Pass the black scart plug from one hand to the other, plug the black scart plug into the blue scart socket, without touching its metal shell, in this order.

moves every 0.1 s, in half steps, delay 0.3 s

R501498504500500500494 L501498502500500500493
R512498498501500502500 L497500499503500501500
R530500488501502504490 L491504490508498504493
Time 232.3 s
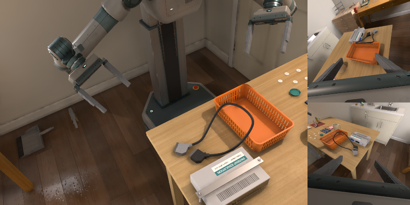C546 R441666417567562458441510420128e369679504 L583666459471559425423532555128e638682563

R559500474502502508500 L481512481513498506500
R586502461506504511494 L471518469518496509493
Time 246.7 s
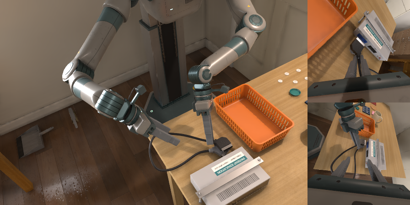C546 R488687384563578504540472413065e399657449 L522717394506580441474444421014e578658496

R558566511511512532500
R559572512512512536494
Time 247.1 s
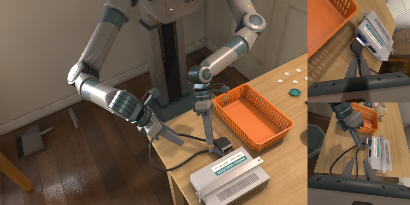C546 R494695385554584506539482410036e405659446 L522717394506580441474444421014e578658496

R549582514508512531500e588526480
R544584513506510525500
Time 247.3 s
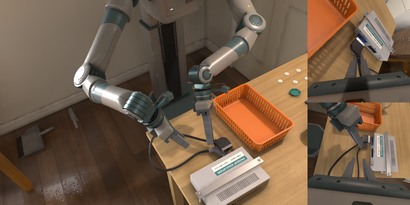C546 R499701386545589508538489408030e411660444 L522717394506580441474444421014e578658496

R540578512504506518500
R533570512
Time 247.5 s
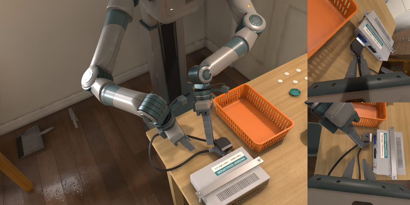C546 R503708387536593509536495407030e419662441 L522717394506580441474444421014e578658496

R525556511
R515542508
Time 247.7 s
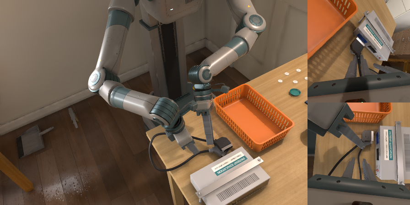C546 R507715388530595510533499406030e425664440 L522717394506580441474444421014e578658496

R510524505
hold
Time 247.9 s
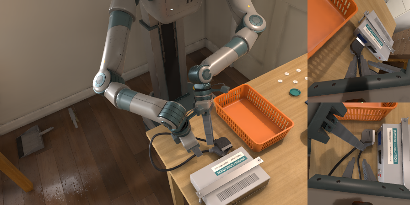C546 R510721389528596510533501405030e429666440 L522717394506580441474444421014e578658496

hold
R501500502500500500470
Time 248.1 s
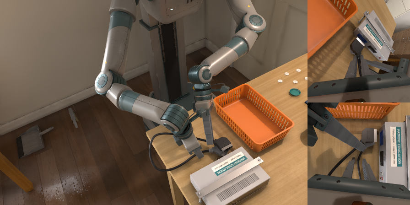C546 R511724389527596510533501405030e430667441 L522717394506580441474444421014e578658496

hold
hold
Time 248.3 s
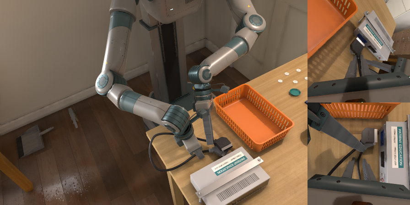C546 R511725389527596510533500406030e431668441 L522717394506580441474444421014e578658496

hold
hold
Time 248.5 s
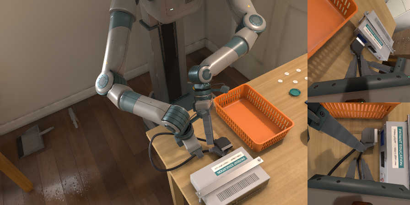C546 R511725389527596510533500406018e431668441 L522717394506580441474444421014e578658496

hold
R484496497
